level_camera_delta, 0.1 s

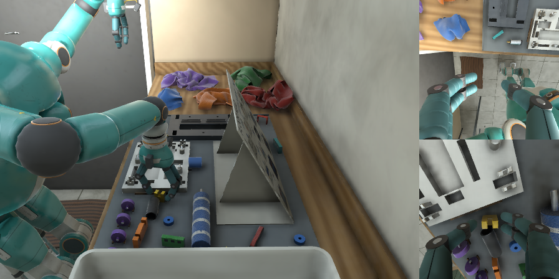R -136 568 733, 0 100 -1, 96 0 -30, 41, tips 0 -30 145, 12 28 147, -12 28 147. L -316 286 1229, 0 100 0, 2 0 -100, 42, tips 0 30 145, 12 -29 146, -12 -29 146. Base. Camera 606, 0 49 87, 100 0 0

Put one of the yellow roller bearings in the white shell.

R500500500500500500499t500501500i500498500m500498500 L500500500500500500501t500500500i500500500m500500500
